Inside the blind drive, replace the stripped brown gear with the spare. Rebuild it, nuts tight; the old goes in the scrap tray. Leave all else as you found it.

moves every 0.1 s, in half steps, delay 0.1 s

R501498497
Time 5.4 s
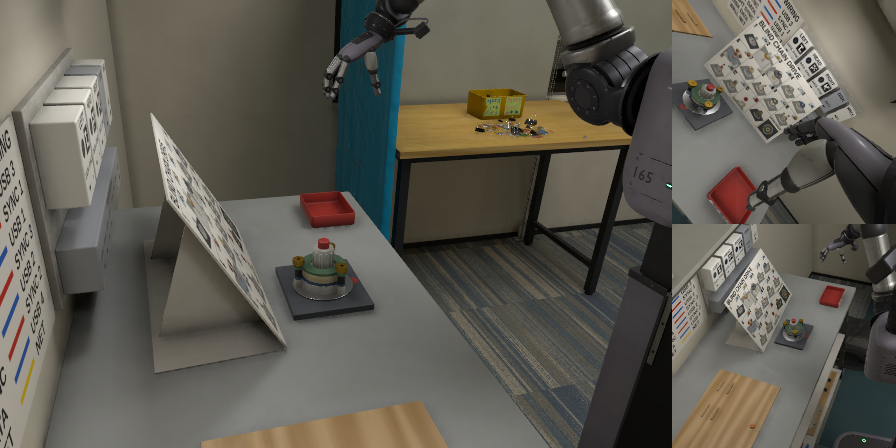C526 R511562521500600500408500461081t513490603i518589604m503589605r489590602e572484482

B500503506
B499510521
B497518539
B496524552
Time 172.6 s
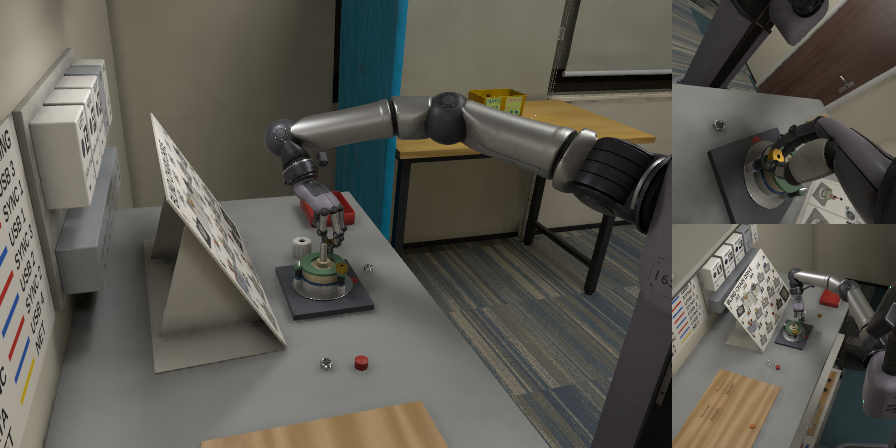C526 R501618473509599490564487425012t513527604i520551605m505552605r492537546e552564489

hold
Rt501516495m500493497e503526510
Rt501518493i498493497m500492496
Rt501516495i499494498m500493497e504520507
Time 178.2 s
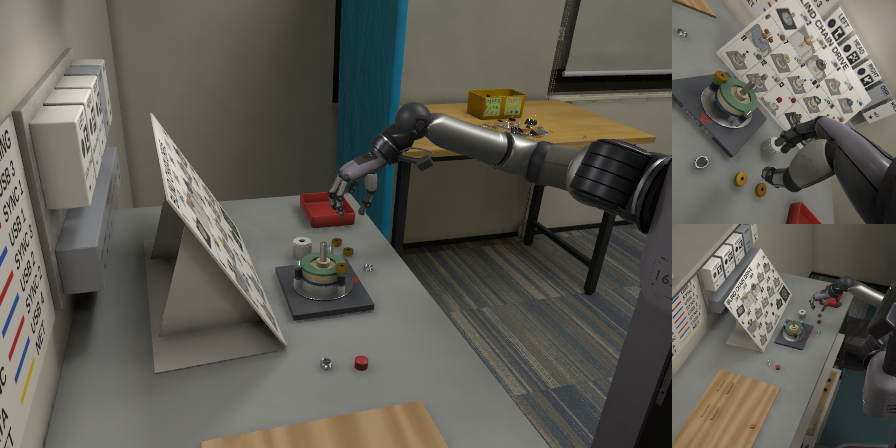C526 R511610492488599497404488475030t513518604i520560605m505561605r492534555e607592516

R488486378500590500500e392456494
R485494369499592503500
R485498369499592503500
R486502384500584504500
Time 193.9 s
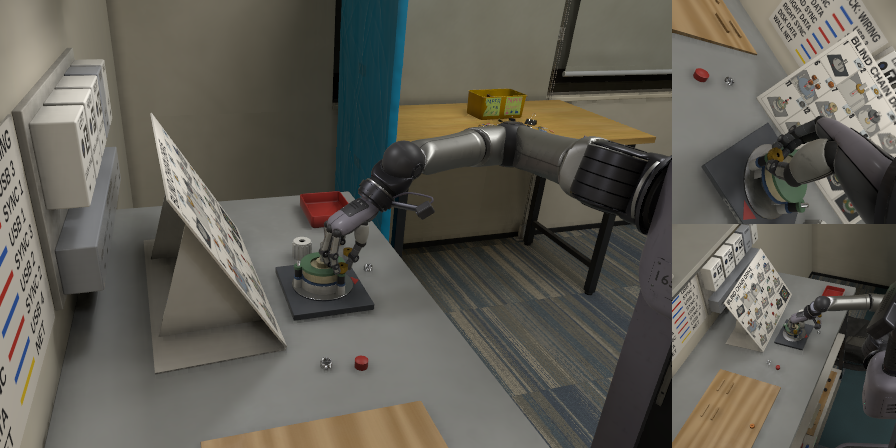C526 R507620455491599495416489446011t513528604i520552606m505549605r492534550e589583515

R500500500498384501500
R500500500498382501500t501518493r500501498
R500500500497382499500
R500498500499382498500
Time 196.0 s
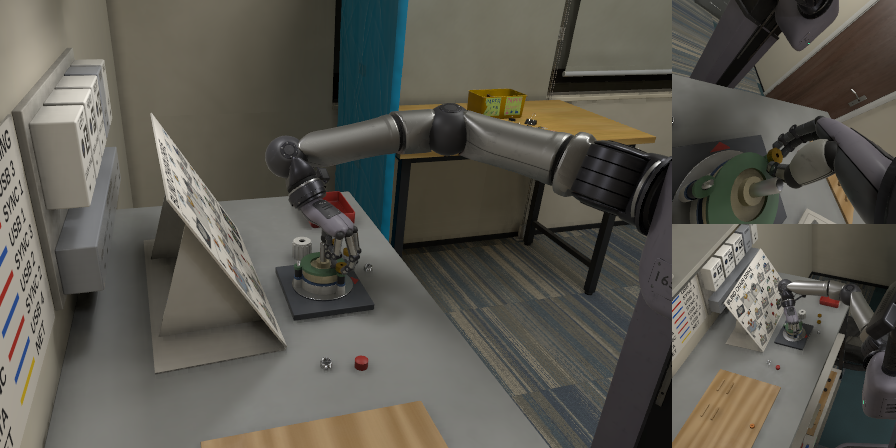C526 R506619454508599491571488431016t511526604i520554606m505553605r492536547e553570491

R505488502499624498500t502493501i500505500m500507500r500498505
R504490498497628499500t501496501i500503500r500498507
R504494496497628499500t500499500m500501500r500499505e610554567
R504496496498626501500t500501500r500500504
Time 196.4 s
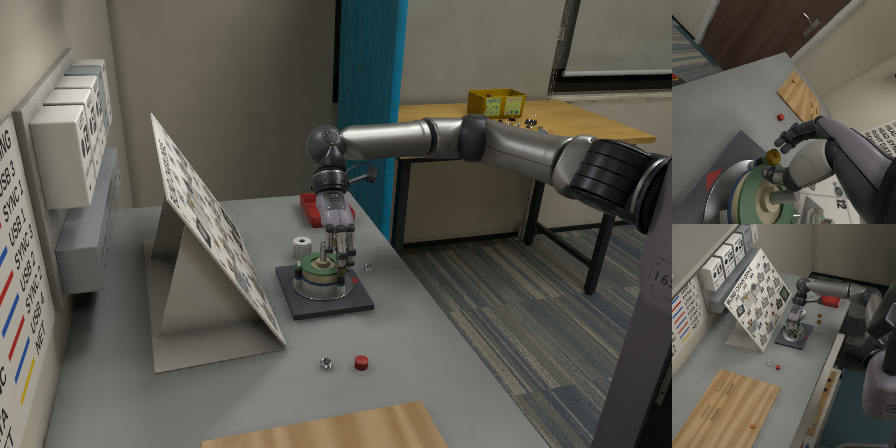C526 R507618455501599489507489401028t513519605i520559605m505560605r492534552e568578506

R505496497498626501500m500499500
R504496498499626503500e585518531
R503496496499622503500
R502496495498618501500e534506510
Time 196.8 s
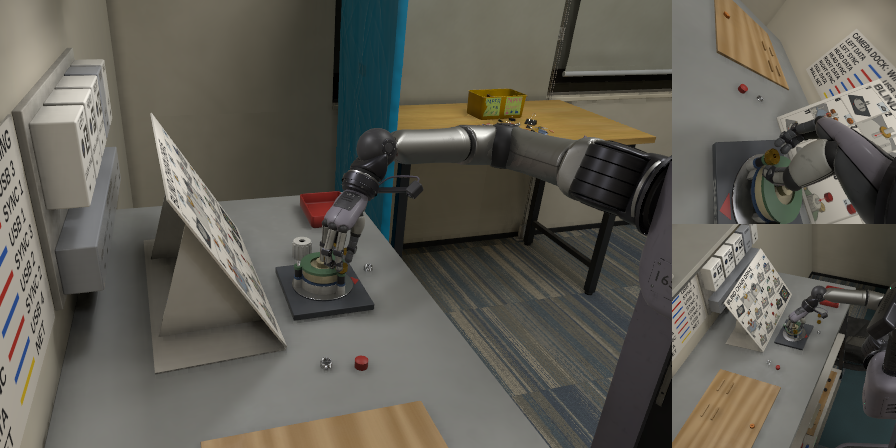C526 R507618455493599492438489423027t513520604i520559605m505559605r492534555e586584514

R502496495498618501500
R499498494499622503500
R497500495499626503500
R497506495499628503500
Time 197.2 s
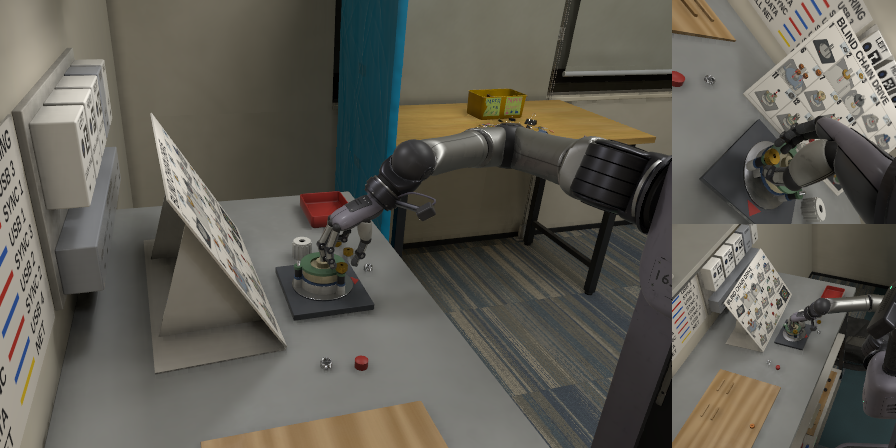C526 R507618455489599498402489482027t513520604i520559605m505559605r492534555e588584514

R498508496501618502500
R499512498504604503500
R499508498504572503500
R499504503503540501500
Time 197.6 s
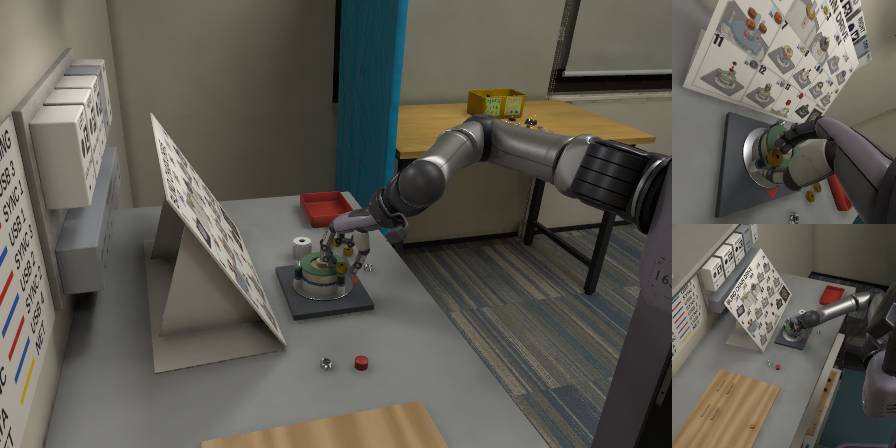C526 R507619454489599505412488546026t513520604i520559605m506558605r492534555e573579508

R500502504
hold
Rm499503501
Rt500502500i500497500m499499501
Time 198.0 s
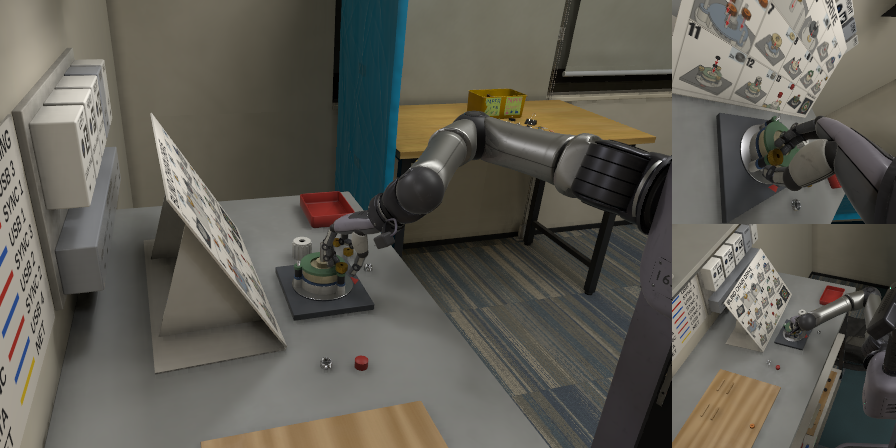C526 R507619454489599507418487555026t513520604i520559605m506557605r492534555e567577505

Rt500505500i500494500m500496500
R498502505m500495500
R499502503499498498500t500505500i500494500m500495500
Rt500504500i500494500m500495500
R500500500499496498500t500499500i500494500m500495500
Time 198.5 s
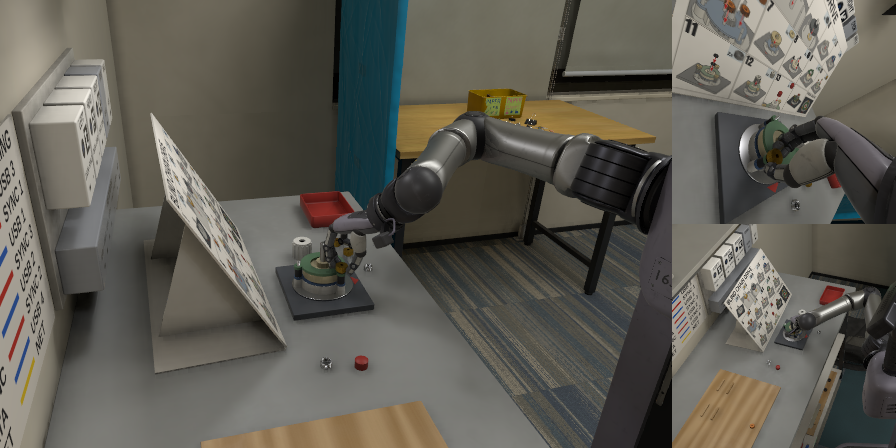C526 R507620455489599507418487555016t513524605i520553606m505551605r492534555e568577505

R500500500502494499500i500499500m500497500
R502500499502482499500t501509497i499496498m500497498
R504500498500462500500t501518495i499493497m499495497r500500498
R502500499500434500500t502524492i498489496m499492496
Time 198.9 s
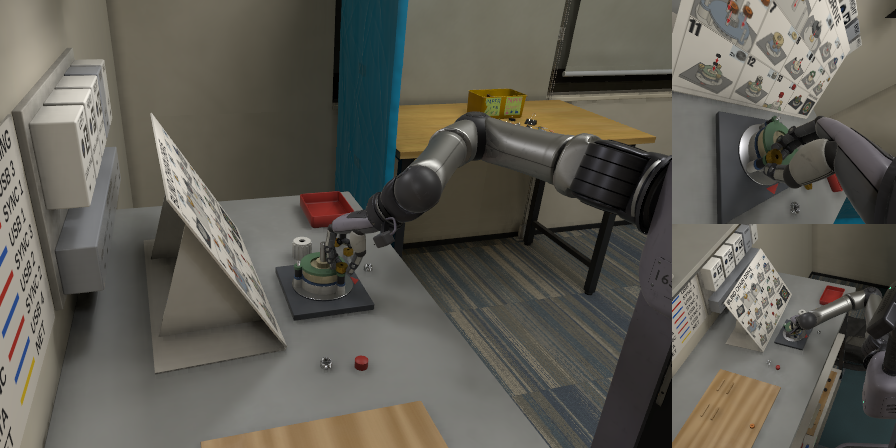C526 R507620455490599507415488552013t513523605i520550606m505548605r492534555e569577506

R502498499500408500500m499492496r500500497
R501500502500392500500i498488496m500491496
R501500502500386500500t502520493i498487495r500500498
R501500502500384500500r500500498
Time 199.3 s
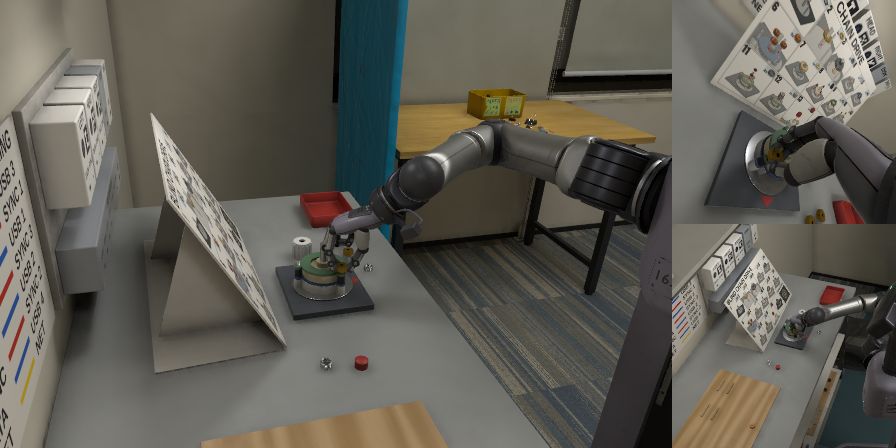C526 R507620455489599502401489507010t513527604i520551606m505548605r492534552e582582512

R501500502498386501500
R501500502498386501500r500500498
R501500502498386501500
R500500500498384501500t502518493i497486495m499490495r500500498
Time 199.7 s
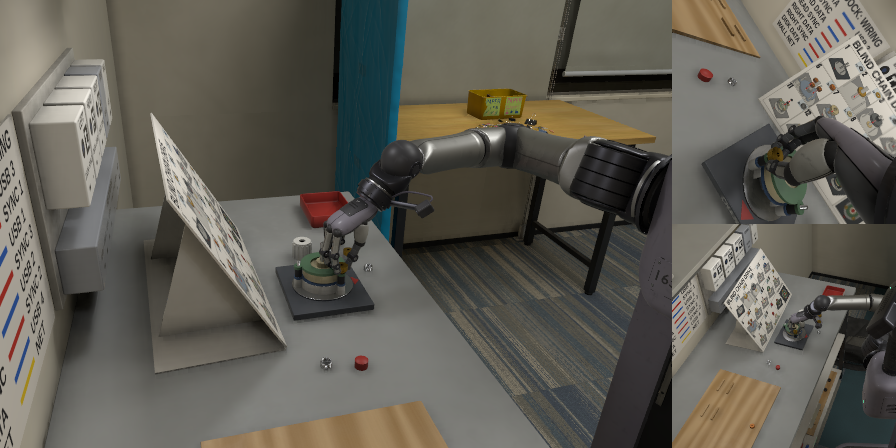C526 R507620455490599494419489443010t513528604i521552606m505549605r492534550e590584515

R500500500497382499500
R500498500499382498500
R500498500499382498500i497485494r500501499
R500498500500382500500
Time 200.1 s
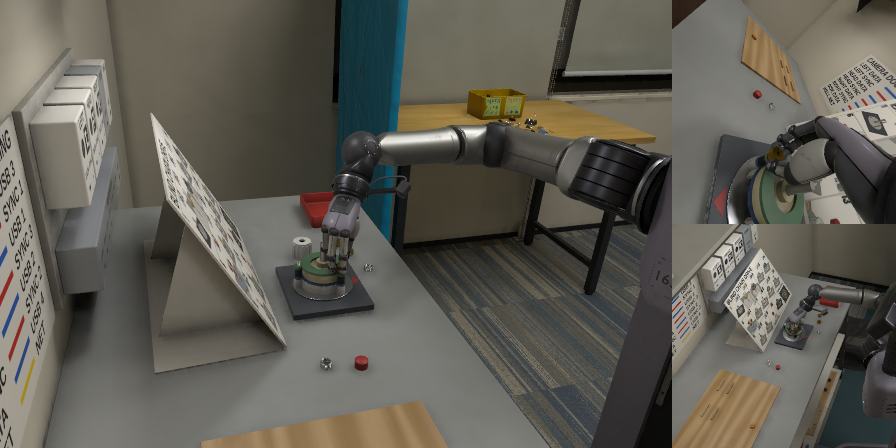C526 R506620455496599489473488404010t513528604i521552606m504549605r492534548e580582511

R502498499500382500500
R502498499502384499500
R502498499501384497500r500501499
R502498499501396497500
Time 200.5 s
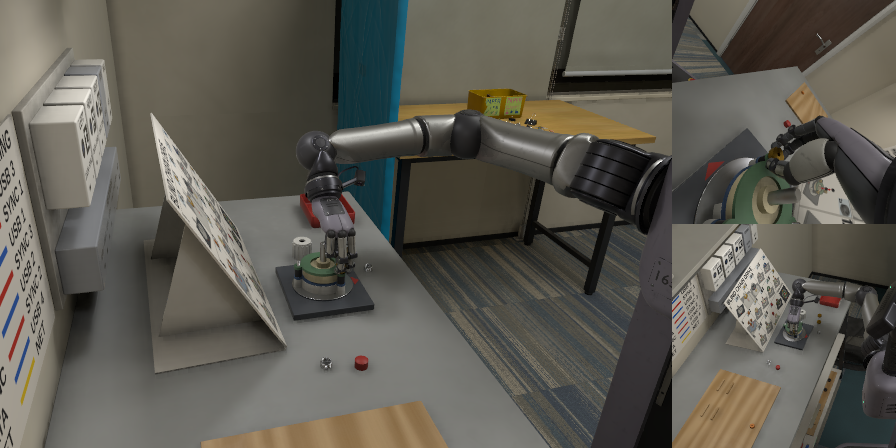C526 R506620455504599489541488409009t514529604i521551606m504549605r492535548e563574501

R502498499501412497500
R503498501502442499500
R503498501502470499500
R504498503t499517494
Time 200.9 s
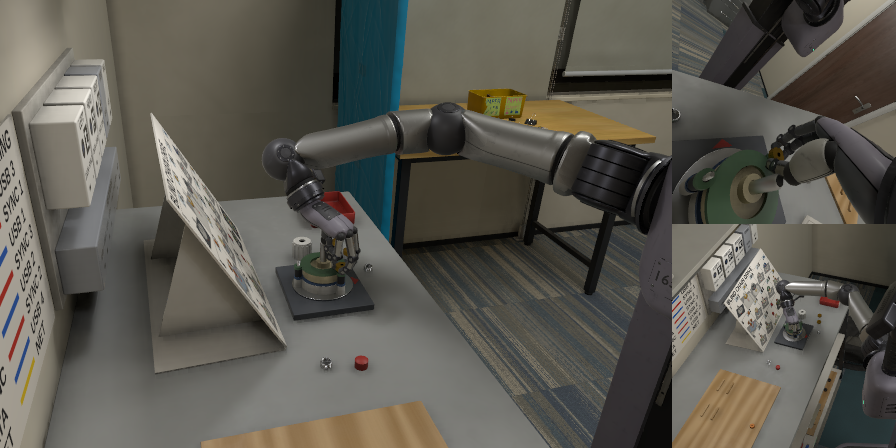C526 R506620454510599492582488443009t514528604i521551606m504549605r492536547e551569488

hold
hold
Rt500511496i498492497m500494497
R504498503502506499500t501502500i500499500m500499500
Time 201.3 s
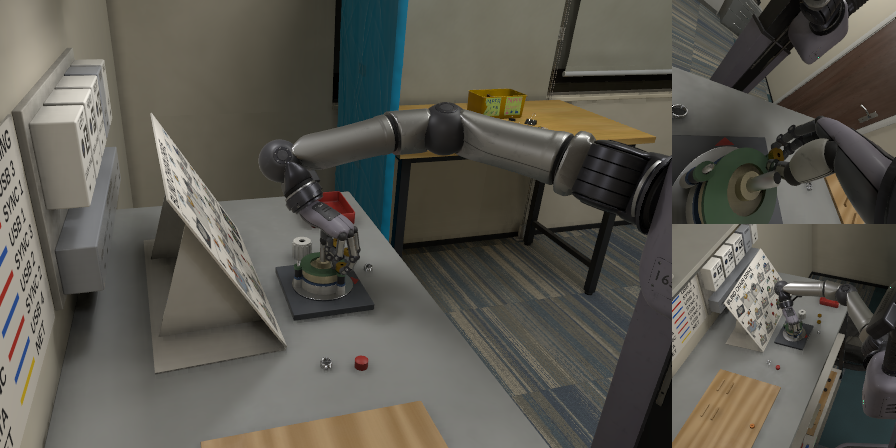C526 R506620454510599493584488447009t513528604i521551605m504549605r492536547e550569487

R504494503500530500500t501499500i500502500m500501500
R504490503500560500500t501498500i500503500m500502500
R504486504500590500500t501497500i500503500m500503500
R506484504502610499500t500494500i500506500m500507500r500499501
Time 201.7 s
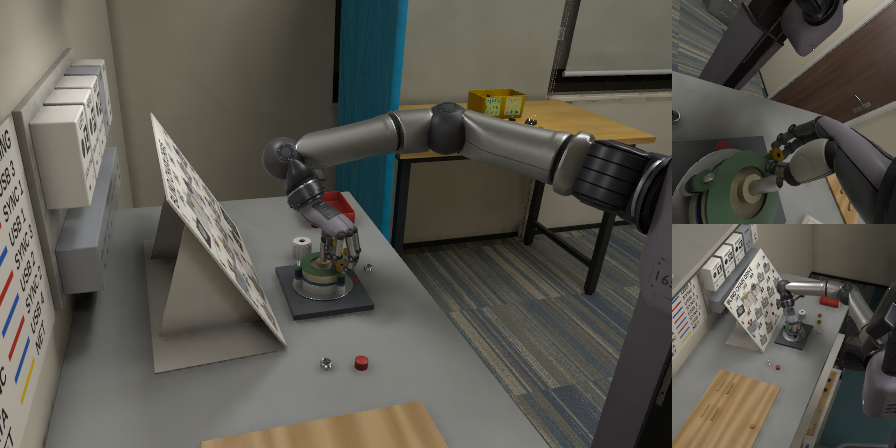C526 R506619455509599491576488436013t513527604i522553606m504551606r492536547e553569491

R505486502500622500500t500492500i499505500m501507499r500499504
R505490497499628498500t499495500m501506498
R505494497497628499500t499498500m501502499r500499505e613562568
R504496496498628501500m501500500r500499505
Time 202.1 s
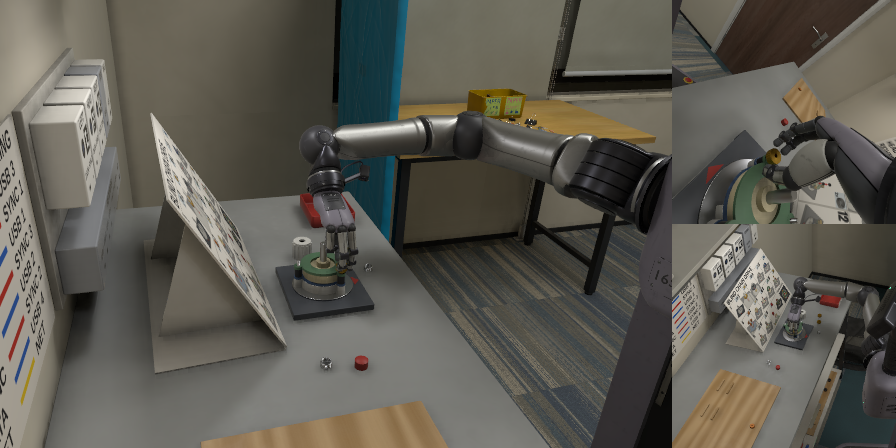C526 R507618455502599489518489402027t513520604i521559606m504559605r492535550e568578506

R505496497498626501500
R504496496499626503500i499499499r500500503
R503496496498622501500
R502496495498618501500e535502511
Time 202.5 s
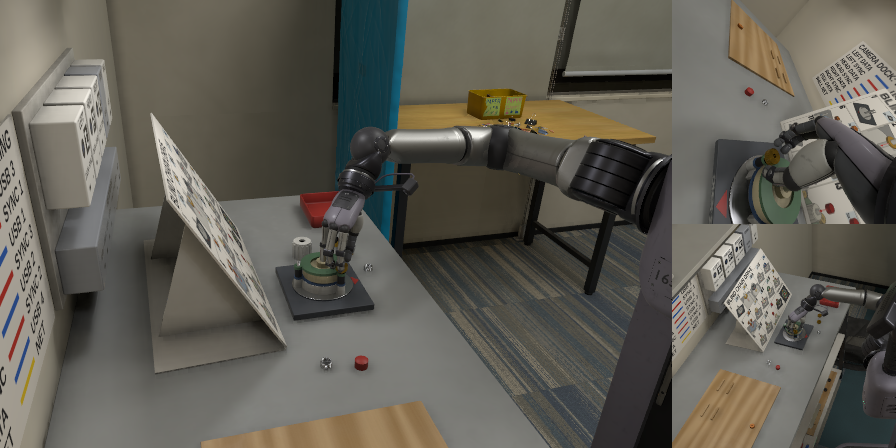C526 R507618455494599491446489417027t513519604i520559606m505559605r492534555e586584513

R502498495498618501500
R500498496499622503500
R498500496499626503500
R497504495500626504500
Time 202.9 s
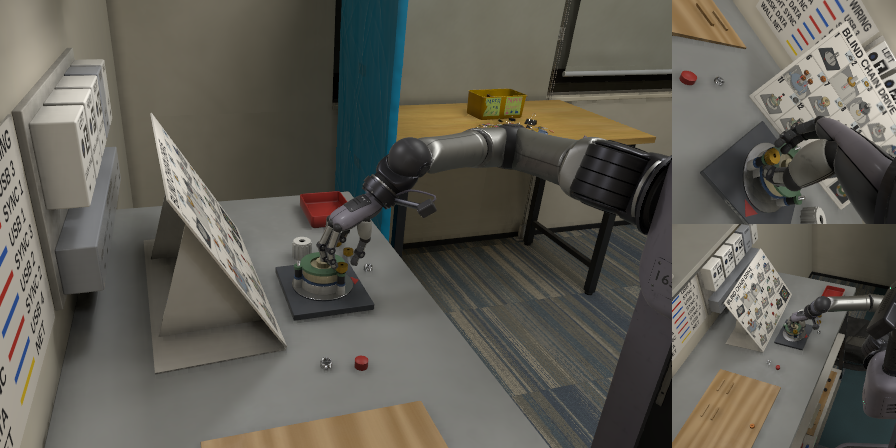C526 R508618455490599497405490472027t513520604i520558605m505559605r492534556e588584514

R497508495502618504500
R498512496502604504500
R499508498503572501500
hold
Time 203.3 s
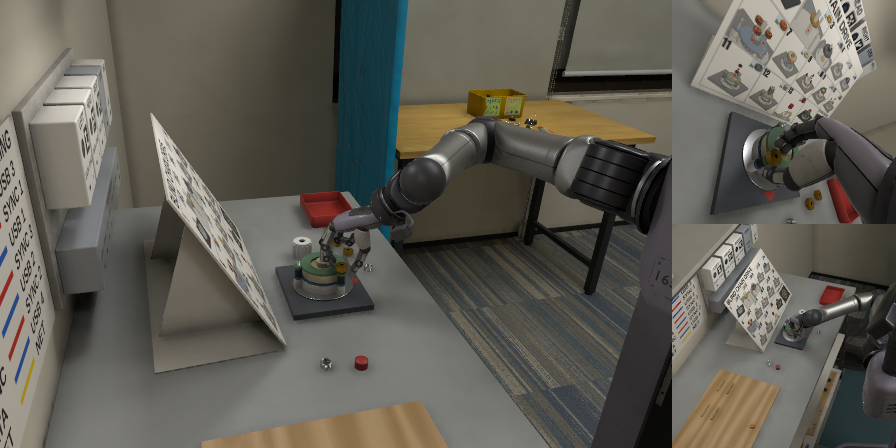C526 R507619454489599504409488540026t513520604i520558605m506559605r492534556e573579508

hold
hold
Rm499503501
R498502505499502498500t500502500i500499501m499499501
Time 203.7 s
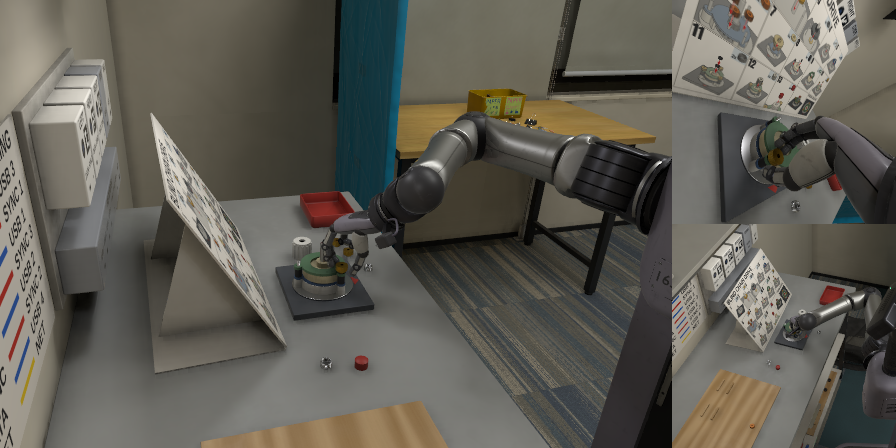C526 R507619454489599507417487554025t513520604i520558605m506557605r492534556e568577505

Rt500505500i500497500m499496500
Ri500496500m500495500
R499502503499498498500t500505500i500495500m500495500
Rt500504500i500496500m500496500
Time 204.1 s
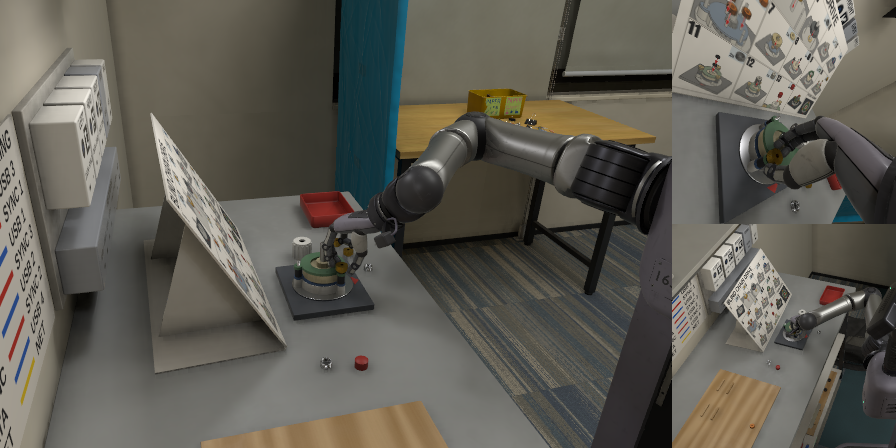C526 R507619455489599507417487554019t513523604i520556605m505552605r492534556e568577506

R500500500499496498500t500499500i500495500m500496500
R500500500499496498500i500495500m500495500
R500500500500482500500t500504499i500499500m500499500
R502500499500464500500t501513496i499497498m500497498r500500498
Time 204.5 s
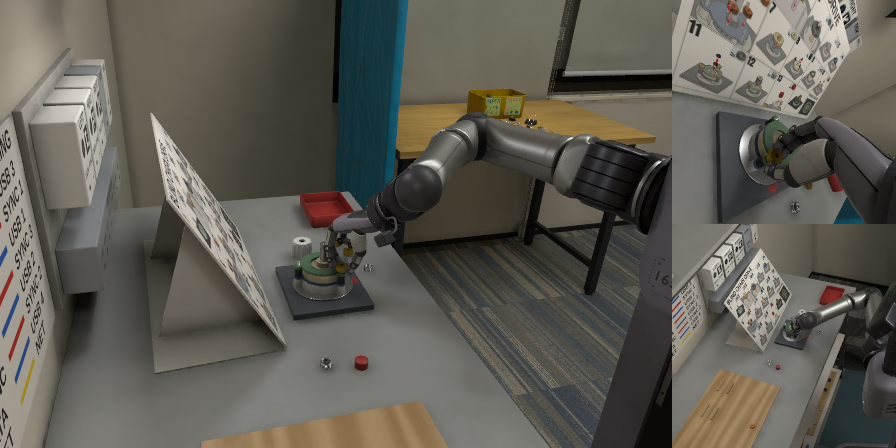C526 R507620455490599506416488553014t513523605i520552606m505548605r492534556e569577506

R502500499500434500500t502521493i499493497m500495496
R500500500500410500500t502522492i498490496m499492495r500500497
R501500502500394500500
R501498502500388500500t501520493r500500498
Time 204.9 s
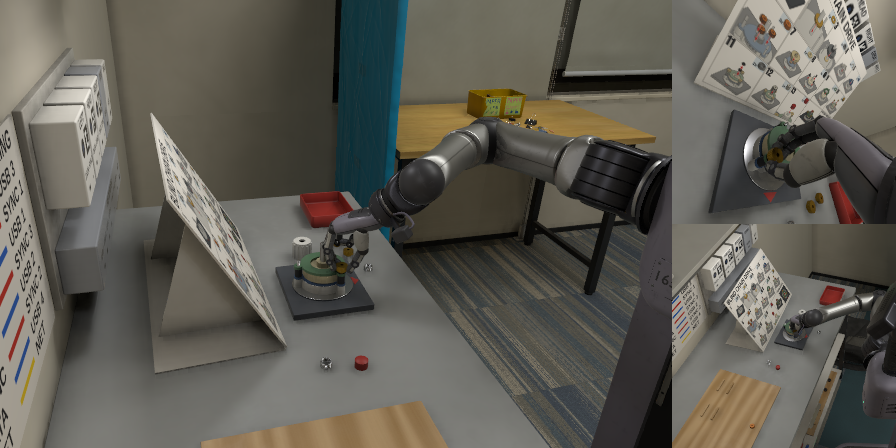C526 R507620455489599503403489523011t513526604i520552605m505548604r492534554e578581511

R501498502500388500500r500500498
R499498503498388501500t500518494i499488496r500500498
R499498503498388501500
R498498501498388501500r500500498
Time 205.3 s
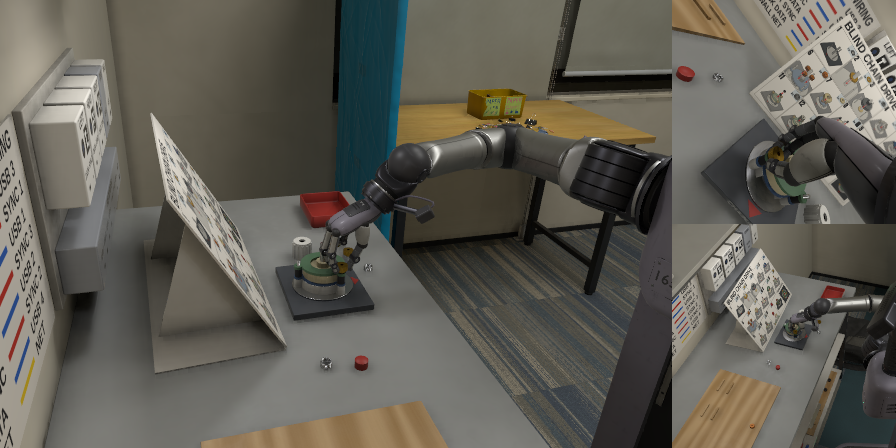C526 R507620455491599496410490458010t514528604i520553605m504548604r492534551e589584515

R498498501498386501500
R499498498496384502500
R499498498498384501500t499516493r500501498
R499498498498384501500
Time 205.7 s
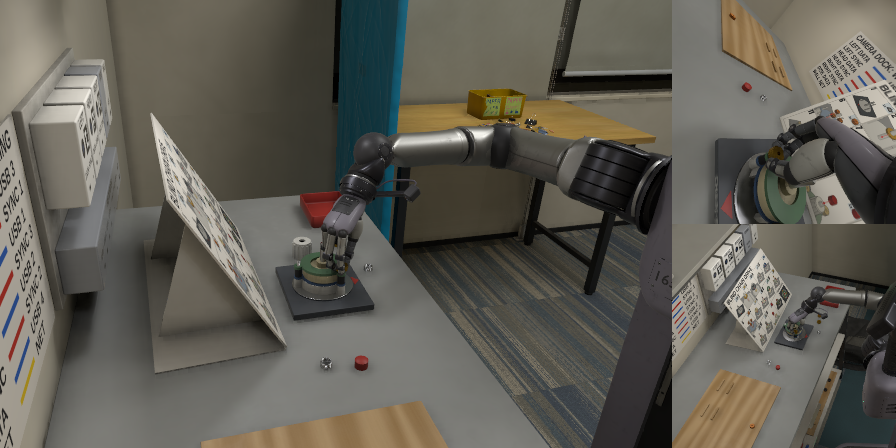C526 R507620455495599490455489411009t514529604i521553605m504548604r492534549e584584513

R499498498500386500500
R500498500500386500500
R502498499500386500500t499515494i497487495r499501499
R502498499500388500500
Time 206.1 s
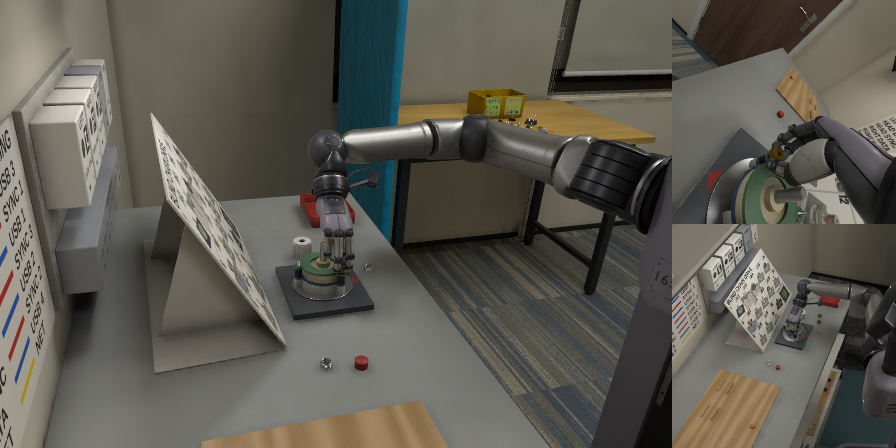C526 R506620455502599488522488403009t513529603i521553605m504549604r492535548e567577505

R502498499500398500500
R502498499500414500500
R503498501500444500500
R501498502502472499500t502517494i498489496m501489495
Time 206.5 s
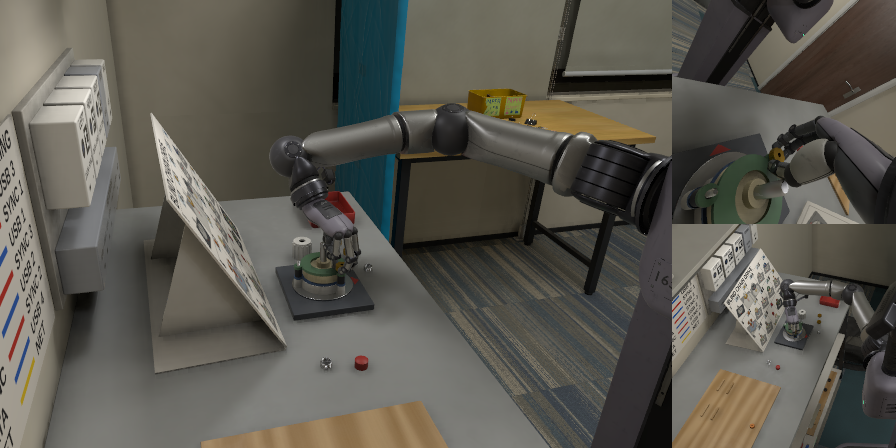C526 R506620455509599491574488434010t511528603i520551605m504549605r491536547e553570491

R502498504502490499500
hold
hold
R502498504501502502500t503514495i498491497m500491496
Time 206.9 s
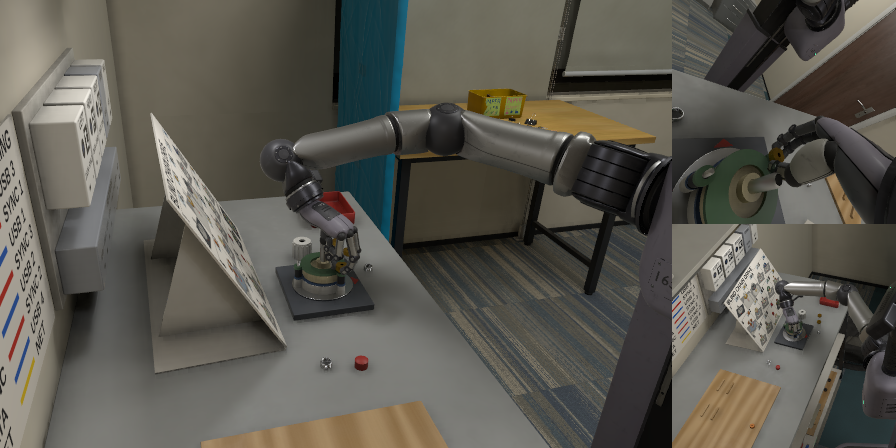C526 R506620454510599492582487444010t511528604i521551605m505550605r491536547e551569488

R502498504501508502500t501506499i499496499m500496499
R504494504501532502500t500499500i500501500m500501500
R504490504503560501500t500498500i500502500m500502500
R504486504502590499500t500497500i500503500m500503500
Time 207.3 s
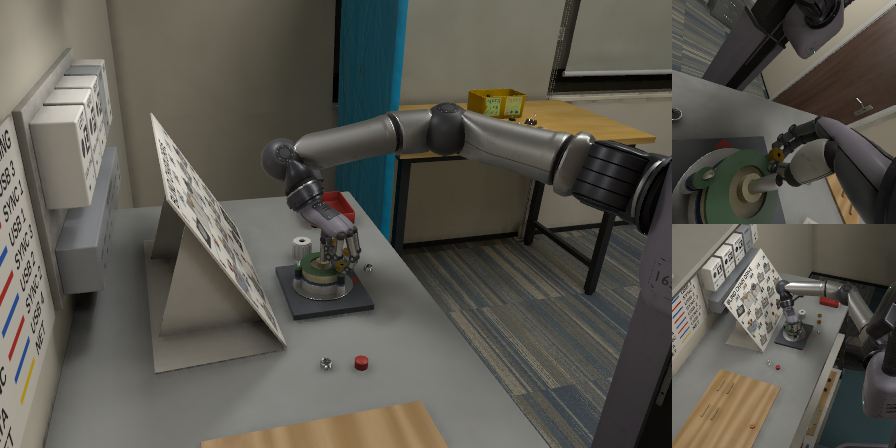C526 R506620455510599492579488440012t511527604i521553605m505551606r491536547e552569489

R504484504500612500500t500496500i500503500m500503499
R505488502498624501500t501494500i500505500m500505499r500499503
R504490498498628501500i499504500m500504498r500499504
R504494496498628501500t502497501i499502500m500504499r500500505
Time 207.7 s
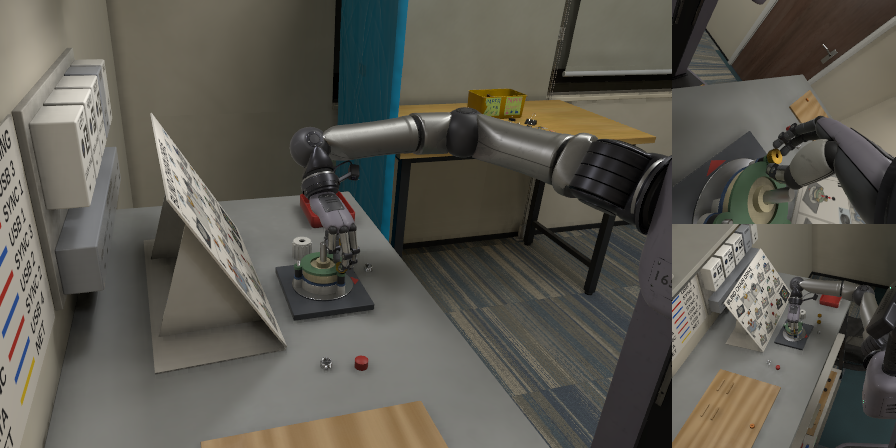C526 R507618456504599489532489406021t511523604i521557605m505557606r491536547e565576503

R503496496498628501500m500501500r501499505
R503496496499628503500
R503496496499626503500t500499500r500499503
R504496496499622503500
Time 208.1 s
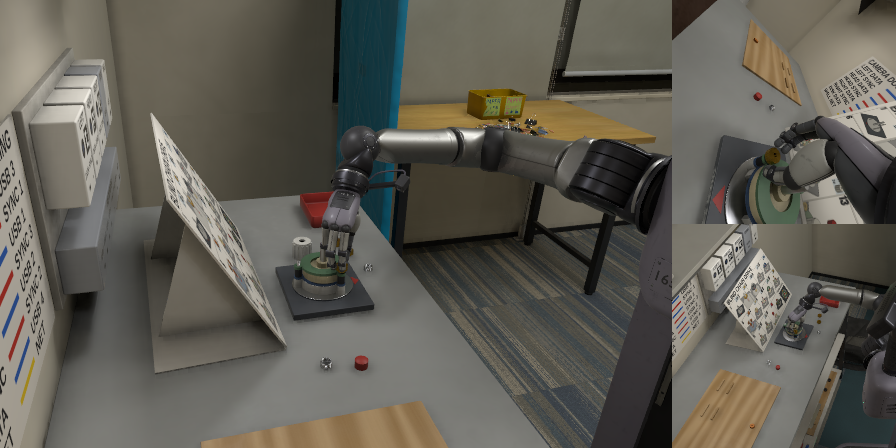C526 R507618456496599490458490410026t512520605i520559605m505560605r492534553e583585512

R504496494498618501500
R502496495498620501500r500500501
R499498494499622503500
R497500495500626504500
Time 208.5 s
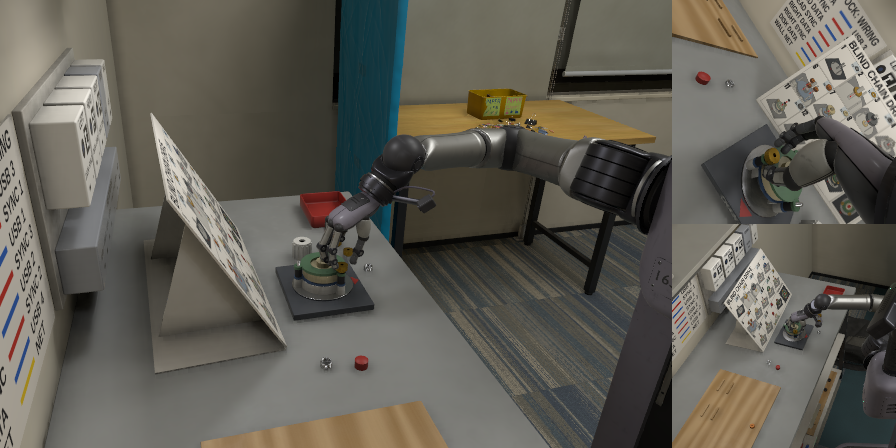C526 R507618455491599496409490460027t512519605i520559605m505559605r491534555e589585515

R496506496500626504500
R496508497500618504500
R496510497501604502500
R500508500503572501500
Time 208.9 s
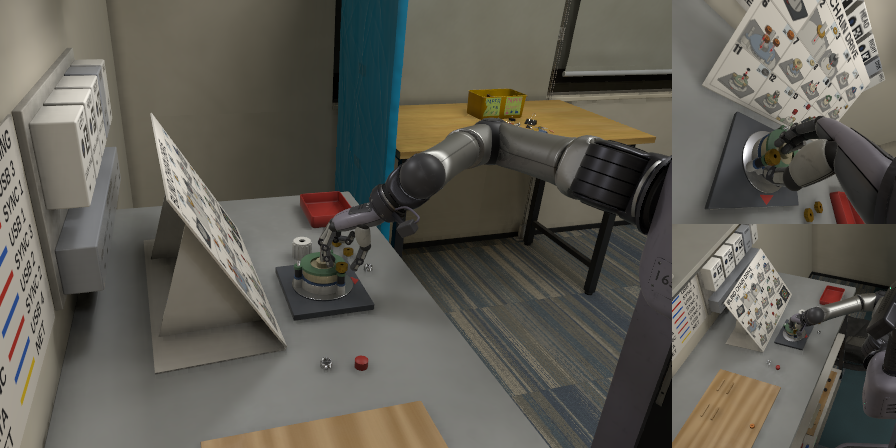C526 R507619455489599503405488530027t512519605i520559605m505559605r491534555e576580510

R501506506502540499500m499500500
R502504508
R501504506499506498500m499503501
Rm499505501
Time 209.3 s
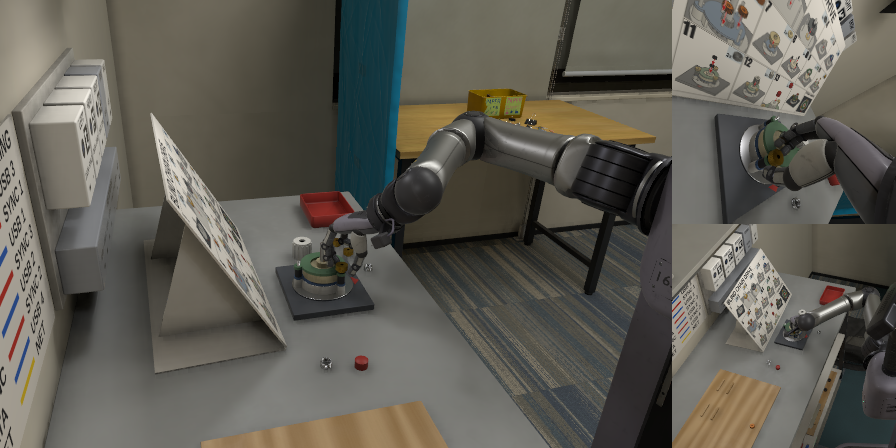C526 R507619454489599507420487558025t512519605i520559605m506555604r491534555e567576505

hold
Rt500503500i500497500m500500501
R496502502t500505500i500495500m500497501
R496502502500498496500t500505500i500495500m501496500
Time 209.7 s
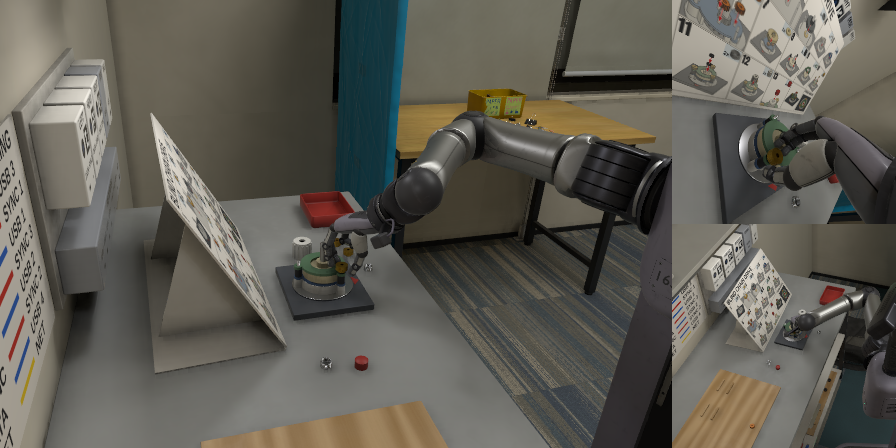C526 R507619454489599508420487559023t512521605i520557605m505556605r491534555e567576504

R498500501500496496500t500505500i500495500m501495500
Rt500502500i500495500m500495500
R499500498500496500500t500499500i500495500m500495500
R500500500500496500500m500495500
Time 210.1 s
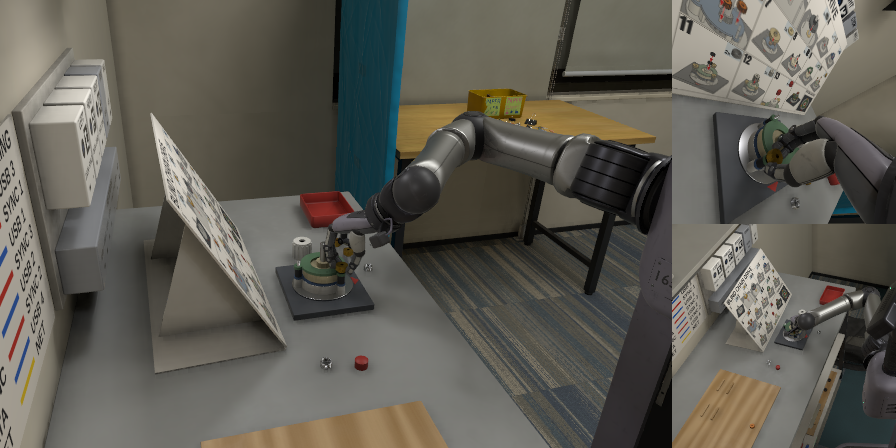C526 R507620455490599507419488558014t512524605i520552606m505550605r491534555e567577505

R502500499500482500500t501505499i500498499m500499499
R502500499500462500500t502515496i499495498m500497498r500500498
R502500499500432500500t502522493i498492497m499493496
R501500502500408500500t502523491i498490496m499491495r500500497
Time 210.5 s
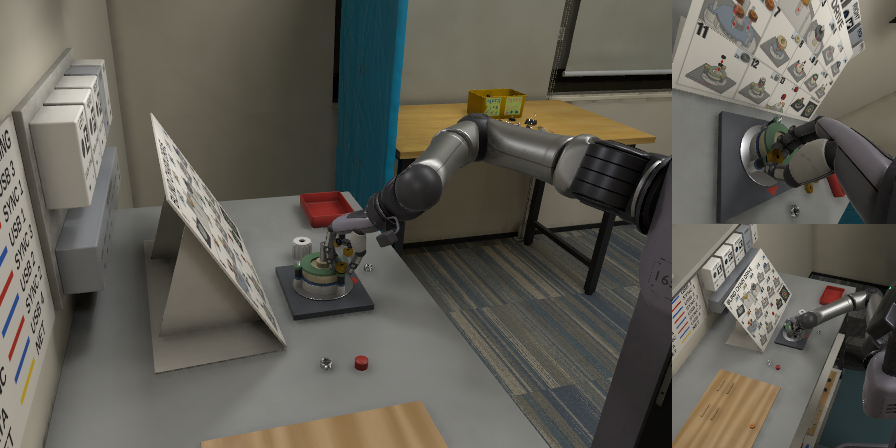C526 R507620455490599506412488546012t513525604i520550605m505548605r491534555e570578506

R501500502500392500500t502522492i498489496
R501500502500386500500r500500498
R501498502500384500500t501520493m500491496r500500498
R501500502500384500500t500520493r500500498
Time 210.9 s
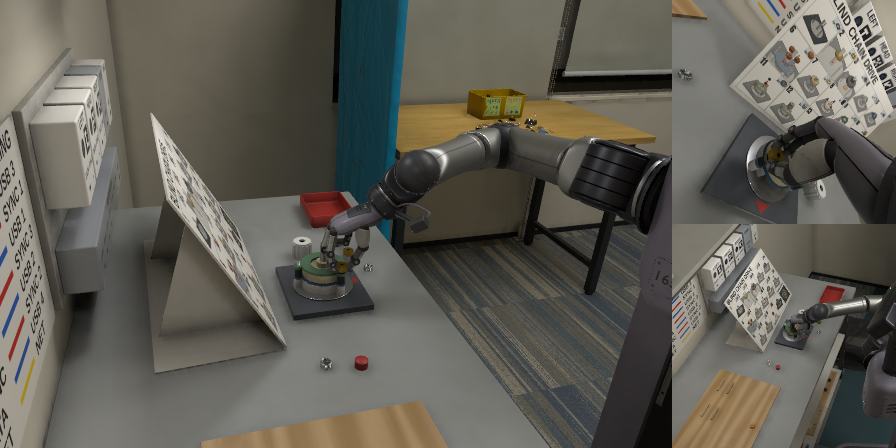C526 R507620455489599499402489485010t514527604i520551605m504548605r491534552e585584513

R499500503498386501500
R499500503498386501500t500519493i497487495m500490495r500501498
R498498501498386501500
R498498501498384501500
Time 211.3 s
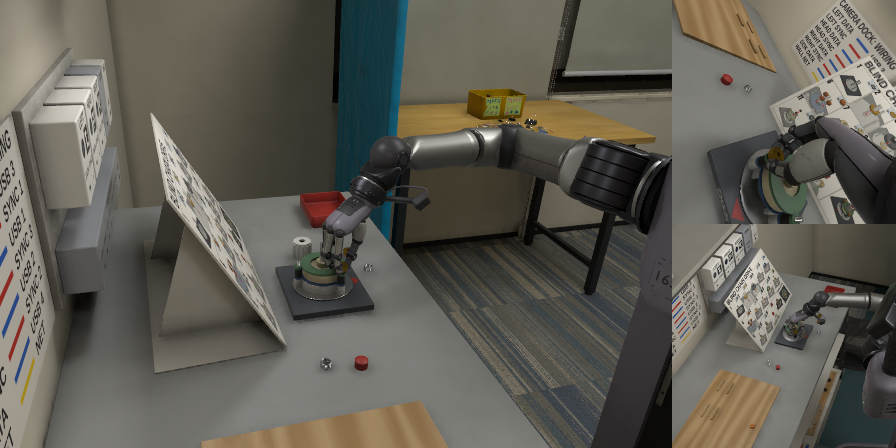C526 R507620455492599493433489426010t514528604i520552606m504548605r491535550e589584514

R498498501497382499500t499518493r500501498
R498498501497382499500
R498498501497382499500
R498498501498384501500
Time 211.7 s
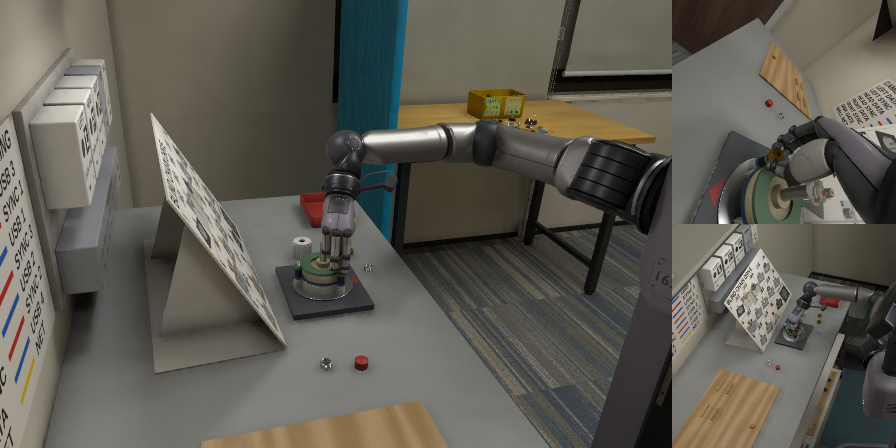C526 R506620455499599488495488401010t513528604i520552606m504549605r491536548e576581510

R500498500500384500500
R500498500500384500500
R500498500502396499500
R500498500502412499500
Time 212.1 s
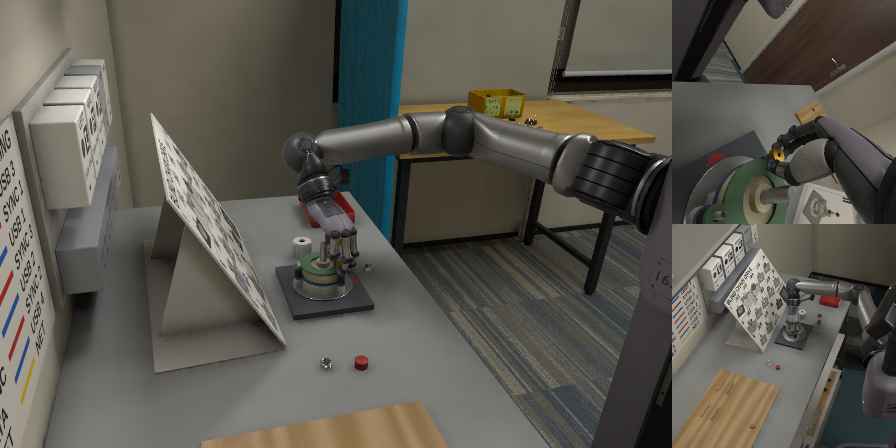C526 R506620455506599489559488421010t512528604i520552606m504549605r491536547e559573498

R501498502502442499500
R501498502
R501498502502488499500
hold
